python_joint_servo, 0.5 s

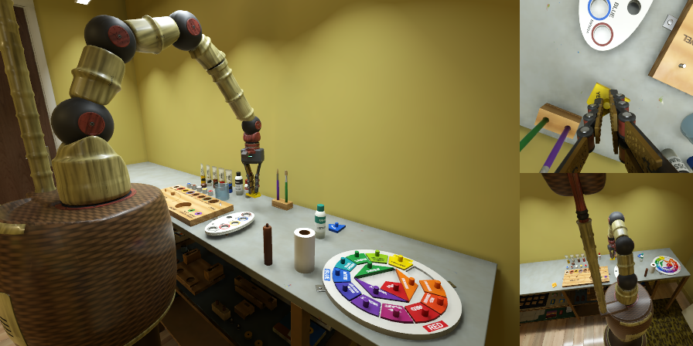R joints 7 25 38 80 1 37 -24, 631 -52 103, -1 0 -100, -29 96 0, 9. Torso joints 340. Base. Camera -225 -706 446, 79 57 -25, 58 -81 -3
arm.servo_j([0.117, 0.430, 0.671, 1.395, 0.018, 0.644, -0.428])
arm.gripper.move(0.009)
torso.move(0.340)
base.move(0.000, 0.000, 0.000)

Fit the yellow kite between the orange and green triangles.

arm.servo_j([0.246, 0.315, 0.642, 1.460, 0.014, 0.722, -0.301])
arm.gripper.move(0.000)
